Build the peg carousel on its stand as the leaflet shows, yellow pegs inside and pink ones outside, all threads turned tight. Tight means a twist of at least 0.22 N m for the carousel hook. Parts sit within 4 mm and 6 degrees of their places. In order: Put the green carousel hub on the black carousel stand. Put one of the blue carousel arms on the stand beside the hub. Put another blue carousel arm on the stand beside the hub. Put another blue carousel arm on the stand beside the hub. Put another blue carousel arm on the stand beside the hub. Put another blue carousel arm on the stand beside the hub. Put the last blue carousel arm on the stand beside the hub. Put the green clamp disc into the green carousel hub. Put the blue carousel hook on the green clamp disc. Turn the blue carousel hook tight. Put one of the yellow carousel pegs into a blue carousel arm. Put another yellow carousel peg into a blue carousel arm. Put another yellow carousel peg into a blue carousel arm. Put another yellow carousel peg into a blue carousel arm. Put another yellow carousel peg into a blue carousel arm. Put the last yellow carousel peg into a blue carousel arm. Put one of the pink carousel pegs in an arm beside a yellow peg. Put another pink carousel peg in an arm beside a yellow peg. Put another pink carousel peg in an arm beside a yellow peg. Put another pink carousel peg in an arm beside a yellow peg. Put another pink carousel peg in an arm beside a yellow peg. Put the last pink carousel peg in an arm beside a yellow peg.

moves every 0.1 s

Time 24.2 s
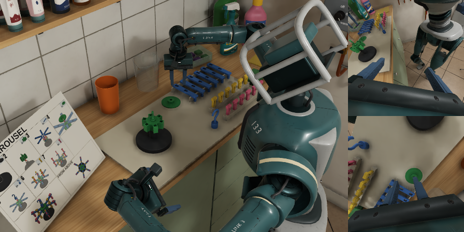C539 R503740594500600501401500484038e578689601 L493729446553560561548538421110e511685355

R517527537500464500500
R517529536500465500500
R516530533500466500500
R511527523500476500500
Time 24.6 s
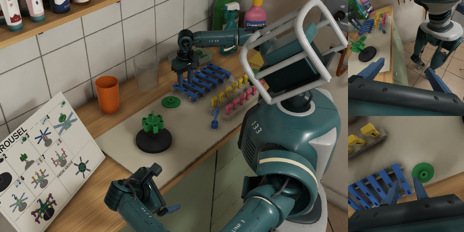C539 R510753610500600500423500436038e585693602 L493729446553560561548538421110e511685355

R506523513501486500500
R502513505501494500500
R501504501
hold
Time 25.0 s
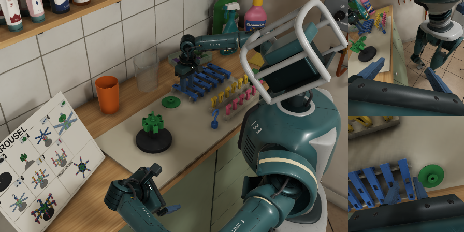C539 R511759613500600501432500426038e586694602 L493729446553560561548538421110e511685355

hold
R498506499
R498513498
R498515499
